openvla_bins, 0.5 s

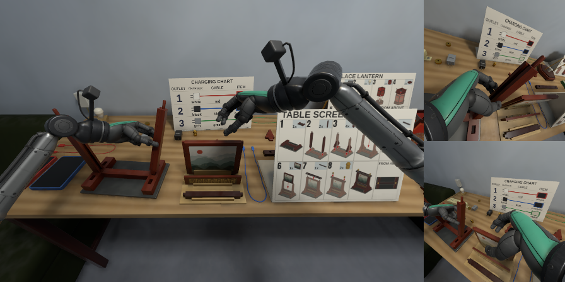R 35 -44 406, -63 67 39, -19 -62 76, 42, tips 15 18 125, 24 76 126, 6 75 125, -10 41 66, -21 39 60. L -182 -1 493, 84 45 30, 9 43 -90, 19, tips 13 -28 124, 24 -62 126, 6 -63 125, -10 -43 56, -22 -41 51. Base. Head 0 30. Camera 1276, 0 -78 -63

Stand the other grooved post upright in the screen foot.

128 128 128 128 128 128 111 128 128 128 128 128 128 128 128 128 128 128 128 128 128 128 117 133 118 154 146 107 12 128 128 128 129 128 127 128 128 128 128 128 128 128 128 128 128 128 128 128 128
